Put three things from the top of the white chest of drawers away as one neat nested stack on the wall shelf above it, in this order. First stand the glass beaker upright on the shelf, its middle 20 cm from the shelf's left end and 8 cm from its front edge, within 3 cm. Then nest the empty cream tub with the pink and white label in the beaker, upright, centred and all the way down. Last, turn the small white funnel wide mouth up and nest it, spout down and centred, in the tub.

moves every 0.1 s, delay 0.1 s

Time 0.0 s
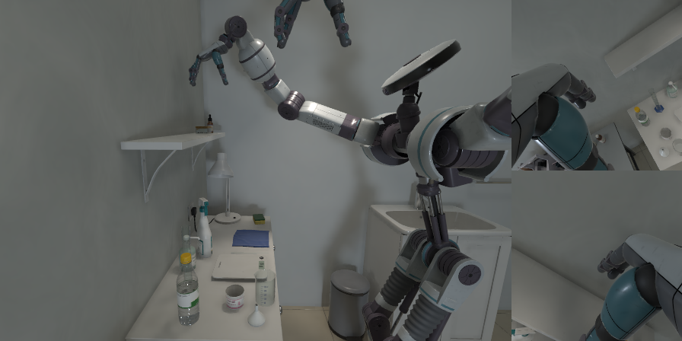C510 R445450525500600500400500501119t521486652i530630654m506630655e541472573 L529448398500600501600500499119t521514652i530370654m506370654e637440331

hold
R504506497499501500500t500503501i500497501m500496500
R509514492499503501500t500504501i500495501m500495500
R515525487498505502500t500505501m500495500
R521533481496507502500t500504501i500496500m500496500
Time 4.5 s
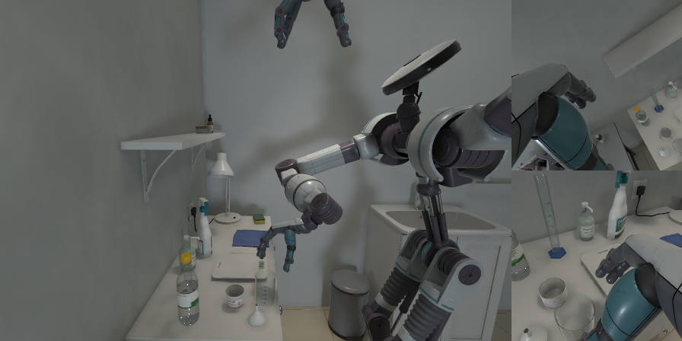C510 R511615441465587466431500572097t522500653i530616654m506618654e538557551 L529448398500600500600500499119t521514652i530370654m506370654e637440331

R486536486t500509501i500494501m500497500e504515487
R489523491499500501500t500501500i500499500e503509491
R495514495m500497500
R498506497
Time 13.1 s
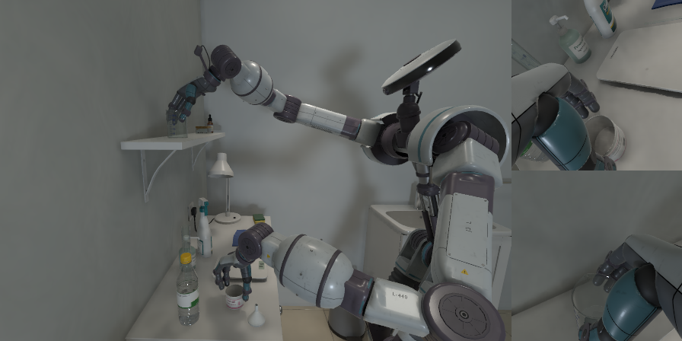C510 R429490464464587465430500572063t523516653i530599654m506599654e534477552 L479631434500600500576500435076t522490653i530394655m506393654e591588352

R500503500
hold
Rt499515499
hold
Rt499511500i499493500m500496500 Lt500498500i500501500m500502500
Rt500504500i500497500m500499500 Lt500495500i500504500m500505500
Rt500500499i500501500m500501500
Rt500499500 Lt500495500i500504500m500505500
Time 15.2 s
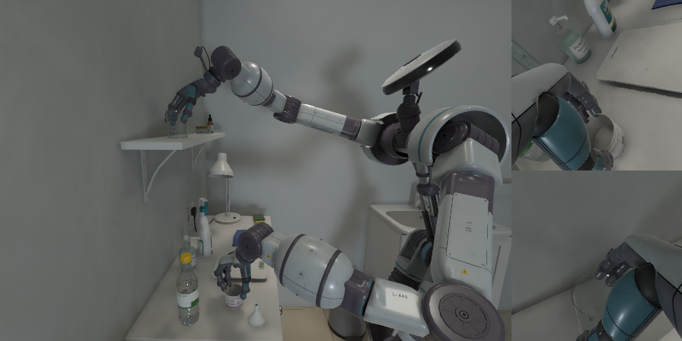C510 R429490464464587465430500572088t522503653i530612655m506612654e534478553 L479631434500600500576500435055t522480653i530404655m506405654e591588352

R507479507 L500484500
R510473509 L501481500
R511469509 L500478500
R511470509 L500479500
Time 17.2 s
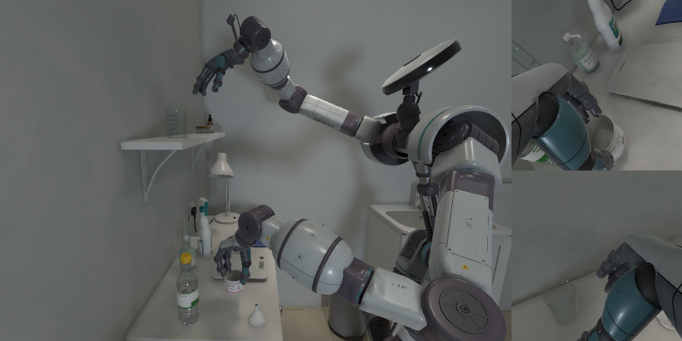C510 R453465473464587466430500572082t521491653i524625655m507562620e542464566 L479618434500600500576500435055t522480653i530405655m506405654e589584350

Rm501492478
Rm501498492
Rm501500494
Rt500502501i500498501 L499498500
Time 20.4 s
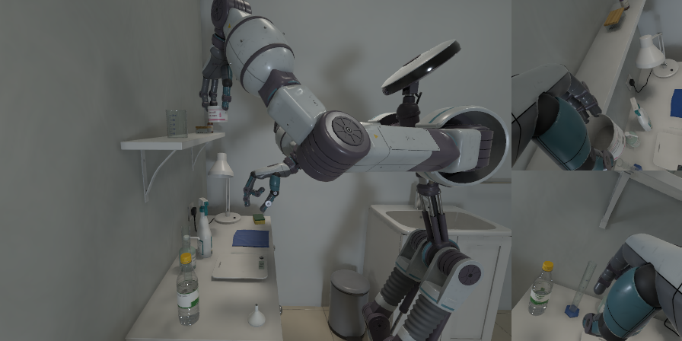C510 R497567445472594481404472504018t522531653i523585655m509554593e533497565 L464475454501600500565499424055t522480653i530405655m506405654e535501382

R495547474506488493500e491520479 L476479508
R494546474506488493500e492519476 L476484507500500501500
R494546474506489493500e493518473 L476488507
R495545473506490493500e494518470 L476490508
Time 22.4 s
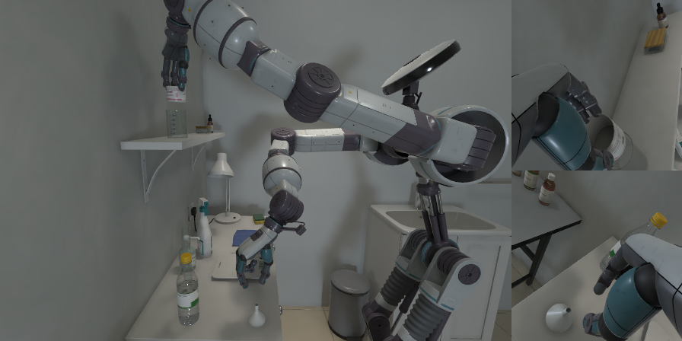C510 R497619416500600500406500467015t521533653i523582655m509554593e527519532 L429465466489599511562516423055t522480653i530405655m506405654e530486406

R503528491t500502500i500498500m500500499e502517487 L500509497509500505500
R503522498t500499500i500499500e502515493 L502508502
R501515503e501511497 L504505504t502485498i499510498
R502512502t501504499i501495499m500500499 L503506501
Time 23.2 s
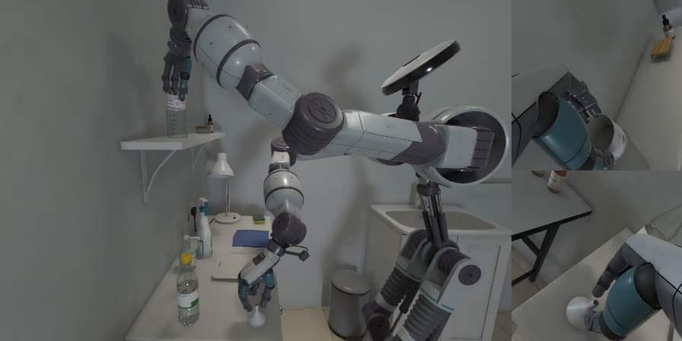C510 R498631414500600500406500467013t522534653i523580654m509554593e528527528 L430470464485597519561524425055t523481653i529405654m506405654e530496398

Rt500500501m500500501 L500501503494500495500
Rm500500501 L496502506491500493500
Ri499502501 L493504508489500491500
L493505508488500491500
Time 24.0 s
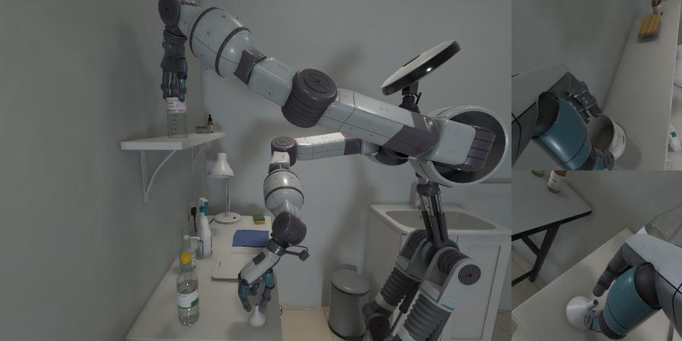C510 R498631414500600500406500467013t521535653i523581655m509554593e528527528 L429473467501600500563500422055t523481653i529405654m506405654e530482414

R499500499 L498513499
L499513501
L501507502
L501502501
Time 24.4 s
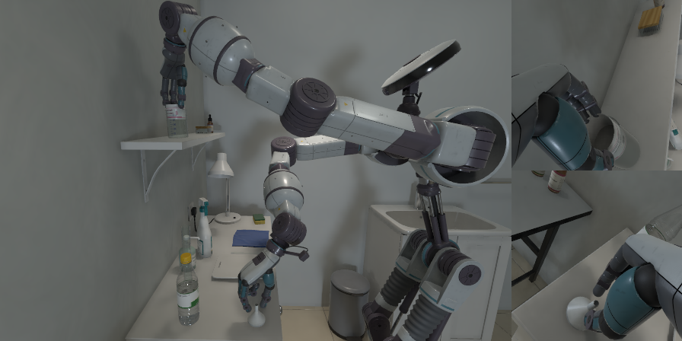C510 R498631414500600500406500467013t521535653i523581655m509554593e528527528 L428479466500600500563500423055t523481653i529405654m506405654e529487411

hold
hold
hold
hold
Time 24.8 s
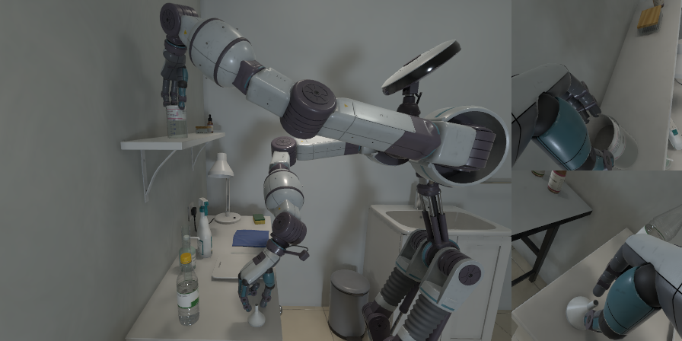C510 R498631414500600500406500467013t521535653i523581655m509554593e528527528 L429479466500600500563500423055t523481653i529405654m506405654e529487411

R500500500
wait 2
Rt500503500i501497500 L499501500t499489499i500507500m500504500
Rt500506500i501494500 Lt500496500i500502500m500501500
Rt500506500i501494500 Lt500501500i500499500m500499500
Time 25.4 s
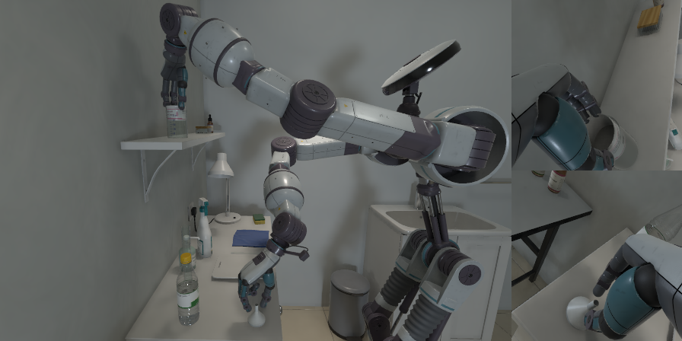C510 R498631414500600500406500467009t522537654i524579655m509554593e528527528 L428479466500600500563500422056t522481653i530404655m506405655e529487411

Rt500506500i501494500
Rt500505500i501494500 Lt500501500i500499500m500499500
Rt500505500i501494500 Lm500499500
Rt499505500i500494500 Lt500503500i500497500m500497500
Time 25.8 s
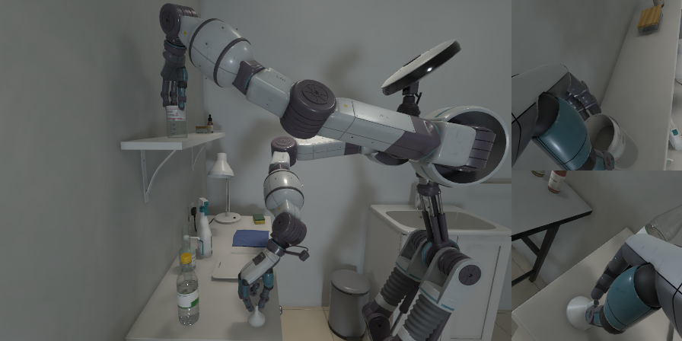C510 R498631414500600500406500467000t522543654i525573655m509554593e528527528 L428479466500600500563500422059t522483653i530403655m506403655e529487411

Rt500502499i500498499 Lt500507500i500493500m500493500
Rt500505498i500495498m500500499 Lt500509500i500491500m500490500
Rt501508497i501491497m500499496 Lt499507500
Rt501510497i501490497 Lt499503500
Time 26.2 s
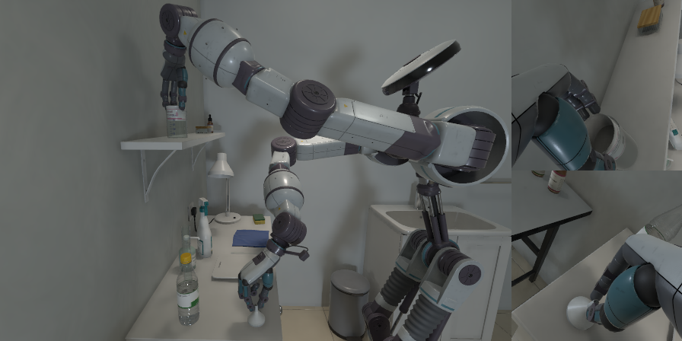C510 R498631414500600500406500467000t521544653i524571655m509554593e528527528 L428479466500600500563500422074t522490653i530395655m506395655e529487411

Ri502490497m500500496
R500499500m500500496 L500498500
R500493500m500500496 L500491500
R500485500m500500496 L502483500
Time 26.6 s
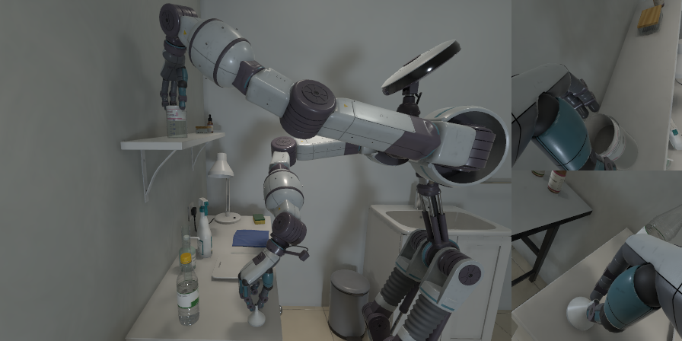C510 R498630414500600500406500467000t521545653i525570655m509554586e528526528 L428478466500600500563500423078t521492653i530393655m506393655e529485412

R500476501498500499500e499485509 L511475496500498500500
R502472502495500498500m500500496e499485516 L521474491500495500500e504494480
R503478503490500497500e500494527 L532482484500492500500
R504489504486499495500m500500496 L540494479500490500500
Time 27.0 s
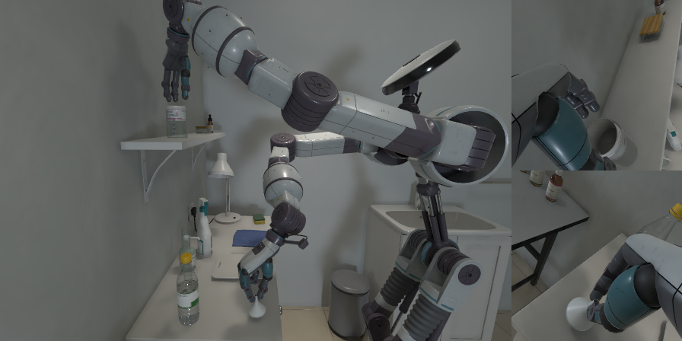C510 R499620414502600495406500467000t521545653i525570655m509554583e528521535 L435468464500600500567500426078t521492653i530393655m506393655e531484404

R502493506484499494500 L543501476500489500500
R500491508483499494500m500501498 L546499477500489499500
R501490509482499494500e508515541 L550498477500488498500
R502490509482499494500 L552499478500488498500e515511457
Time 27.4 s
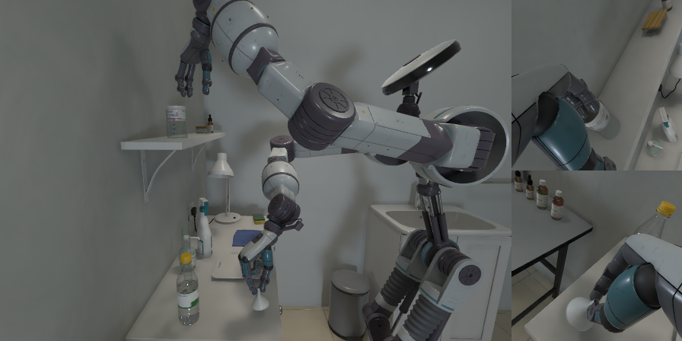C510 R500616416511594469406500466000t521545653i525570655m509555579e530528552 L456468453499600500580501440078t521492653i530393655m506393655e535495383

R502489509482498493500 L550508481500491499500e520508453
R500490509482498493500 L546522485500494498500e521511455
R498491508482499493500 L535528492e520509461
R498491509482499493500 L523526497e515509472
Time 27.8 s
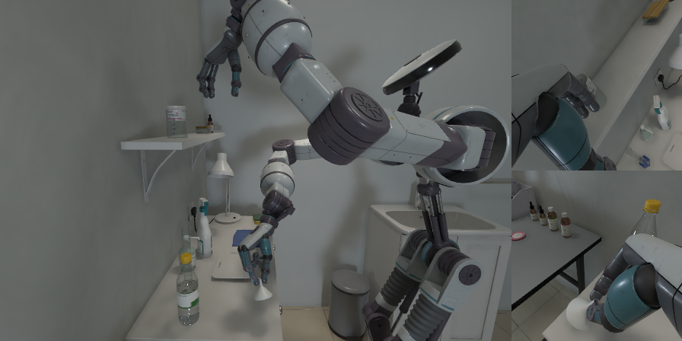C510 R501610418519584449407500464000t521545653i525570655m509555579e534534567 L474473447498600499586501449078t521492653i530393655m506393655e544499364

R497489510482499493500 L513516500e508507486
R497487510482498493500
R498487509482498493500
R497487509482498493500
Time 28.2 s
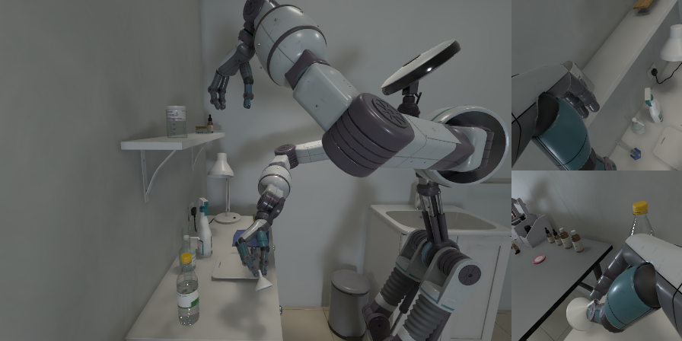C510 R500603422530563429408500461000t521545653i525570655m509555579e539539577 L479479447500600499586500448078t521492653i530393655m506393655e546501361

R496487509482498493500
R495486509482498492500t502510498m500501499
R496486509483498492500
R496485508483499492500
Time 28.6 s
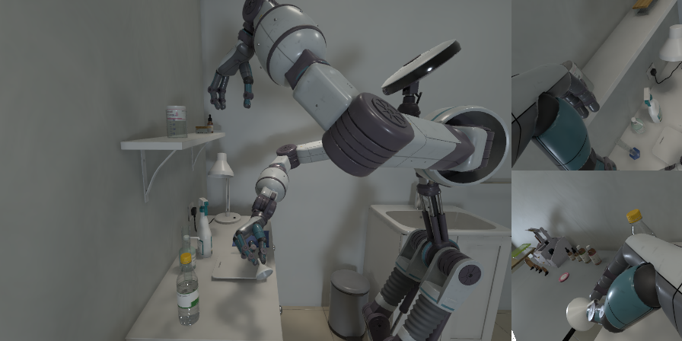C510 R499597425537542417409500459000t521545653i525570655m509555579e540537581 L479479447500600500586500448078t521492653i530393655m506393655e546501361

R496484508483498492500
R496484508483498492500
R495482507483498493500
R496484507483498492500
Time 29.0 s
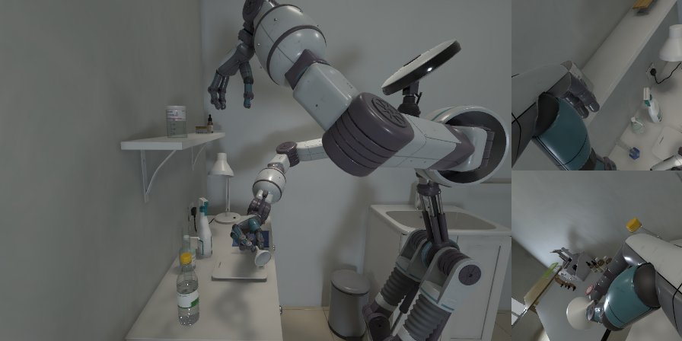C510 R497589428543516411410500457000t522545654i525570655m509556578e540537582 L479479447500600500586500448078t521492653i530393655m506393655e546501361

R495482507483498492500
R495481507483498492500
R495481507483497491500
R495480507483497491500
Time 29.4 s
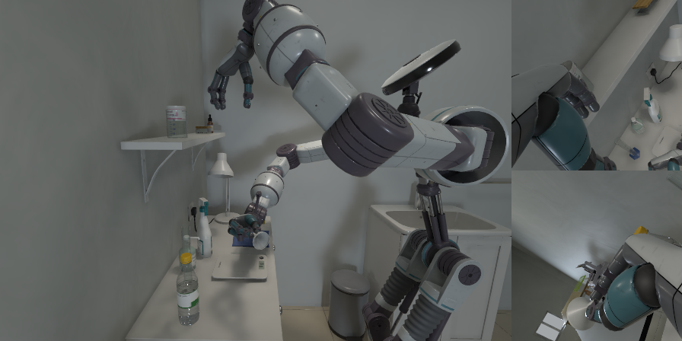C510 R495578432546486412412500453000t522545654i525570655m509556578e541540581 L479479447500600500586500448078t521492653i530393655m506393655e546501361

R495479506483498491500
R495479506483498491500
R495479506484497491500
R495477505484497491500
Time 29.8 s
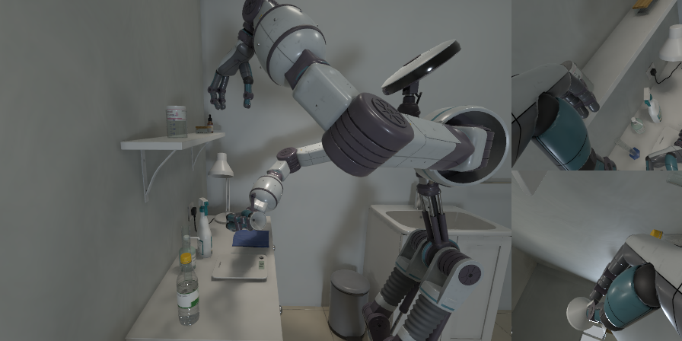C510 R492569435546462420413500451000t522545654i525570655m509556578e542546579 L479479447500600500586500448078t521492653i530393655m506393655e546501361

R495477505484498490500
R495476506484498490500
R495475506483498490500e501511493
R496475505484498490500
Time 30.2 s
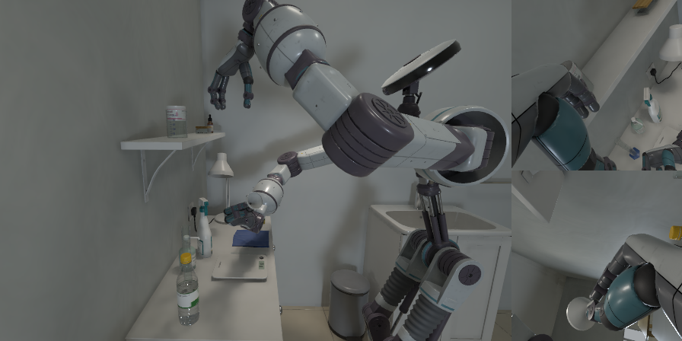C510 R490557438542439433415500447000t522545654i525570655m509556578e542551577 L479479447500600500586500448078t521492653i530393655m506393655e546501361

R496474505484498490500
R495473505484497490500
R495472505484497490500
R495471506484498490500
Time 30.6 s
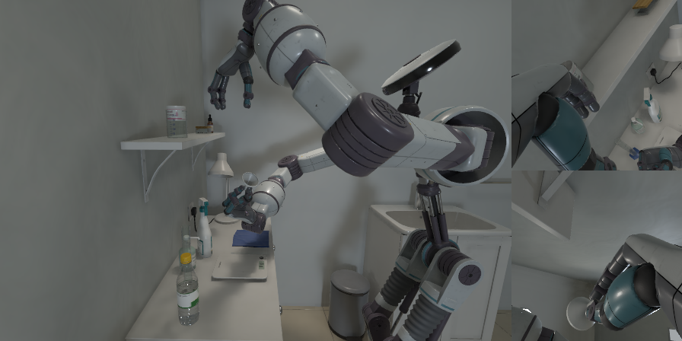C510 R487545441533419451417500444000t522545654i525570655m509556578e543555574 L479479447500600500586500448078t521492653i530393655m506393655e546501361

R496472506485498490500e501508495
R496470506485498489500e500506494
R496468505484497489500e501507494
R496468506484497489500e502508494
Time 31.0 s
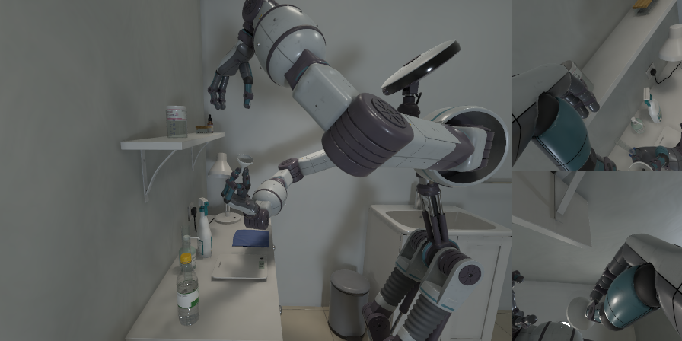C510 R484529445519405474420500440000t522545654i525570655m509556578e544558572 L479479447500600500586500448078t521492653i530393655m506393655e546501361

R496468506485498489500e501507495
R496466507486498489500e501506495 L500500500
R497471506488498490500e501505495
R498477505490498493500e500503496
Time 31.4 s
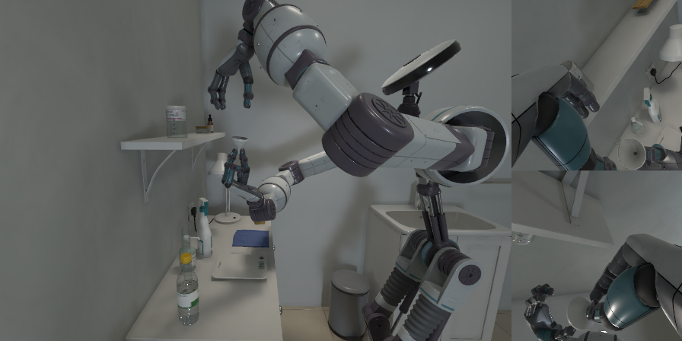C510 R482516449506400493422500438000t522545654i525570655m509556578e544561570 L479479447500600500586500448078t521492653i530393655m506393655e546501361

R499487503494499496500
hold
hold
hold
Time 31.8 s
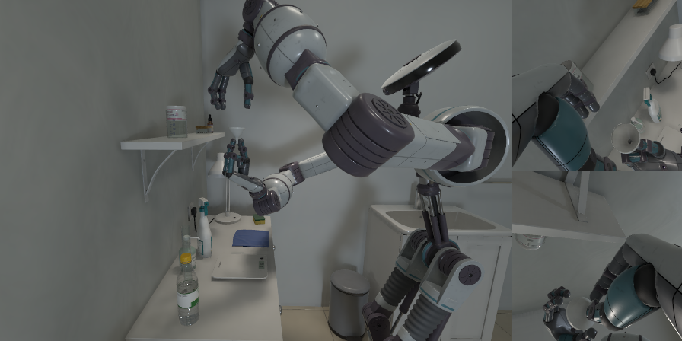C510 R481512450500400500422500437000t522545654i525570655m509556578e544561569 L479479447500600500586500448078t521492653i530393655m506393655e546501361

hold
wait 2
L500499500
hold
hold
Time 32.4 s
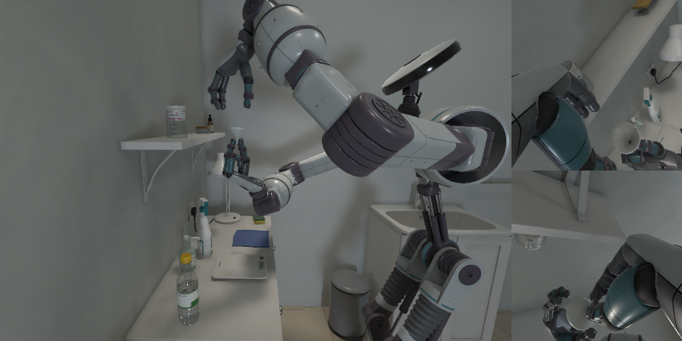C510 R481512450500400500422500437000t522545654i525570655m509556578e544561569 L479479447500600500586500448078t521492653i530393655m506393655e546501361

Rt503510497
hold
L501503502t500497500i500502500m500502500
L503511507500499500500t500495500i500505500m500505500
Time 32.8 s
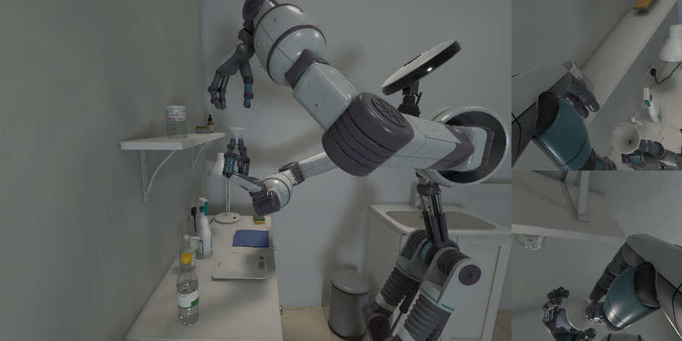C510 R482512450500400500422500437000t523545654i525570655m509556578e544561569 L479479447500600500586500448077t521491653i530394655m506393655e546501361

L505519512t500495500
L505525513t500501500i501500500m499500500
L504528510501500500500t500496500i500502500m500501500
L503525505t500499500m500502500
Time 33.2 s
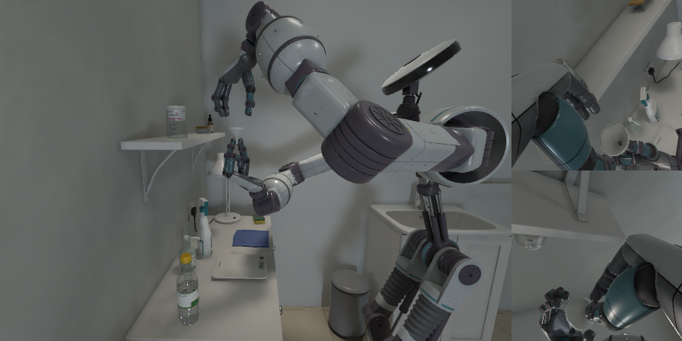C510 R481512450500400500422500437000t523545654i525570655m509556578e544561569 L481487452500600499586500449071t521488653i530397655m506396655e546507360

Rt500509497 L501521501i500502500m500501500
L500515500
L500510501t500499500i500501500m500501500
L500504501t500495500i500503500m500502500
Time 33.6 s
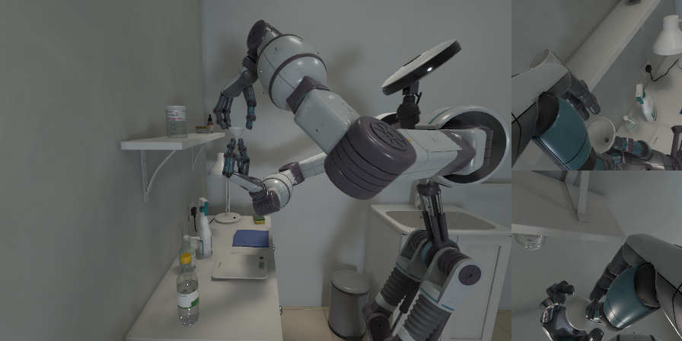C510 R481512450500400500422500437000t522545653i525570655m509556578e544561569 L482496453500600500586500449067t522486653i530399655m506397655e547512359

Lt500492500i500505500m500503500
Lt500501500i500499500m500501500
Lt500503500
Lt500499500i500502500m500503500
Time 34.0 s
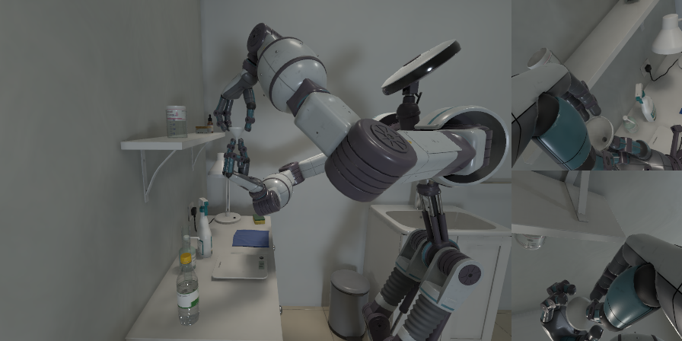C510 R482512450500400500422500437000t522545653i525570655m509556578e544561569 L482496453500600500586500449063t521484653i530400655m506400655e547512359

Lt500496500i500505500m500505500
Lt500495500m500505500
Lt500495500i500505500m500505500
Li500505500m500505500
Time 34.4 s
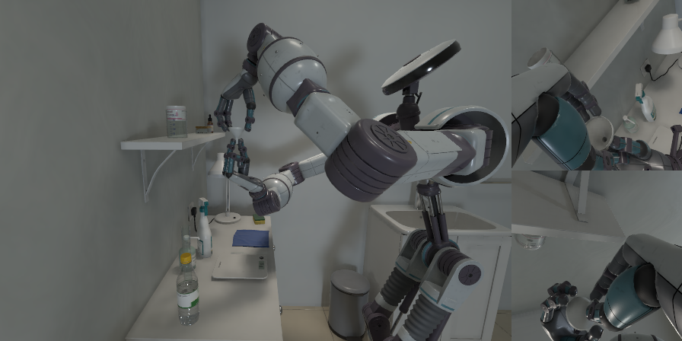C510 R481512450500400500422500437000t522545653i525570655m509556578e544561569 L482496453500600500586500449055t522480653i530405655m506404655e547512359

Lt500496500i500505500m500505500
Lt500501500i500501500m500505500
Lm500505500
Lt500497499i500502499m500501499
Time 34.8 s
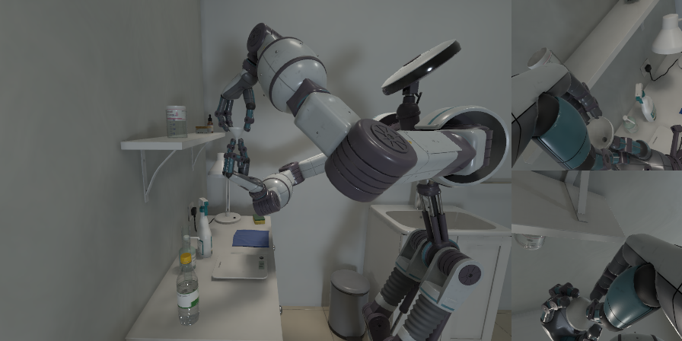C510 R482512450500400500422500437000t522545653i525570655m509556578e544561569 L482496453500600500586500449050t522479654i530408655m506410655e547512359

Lt500492499i500505499
Lt500488498i500507499m500501499
hold
Lt501490499m500503500
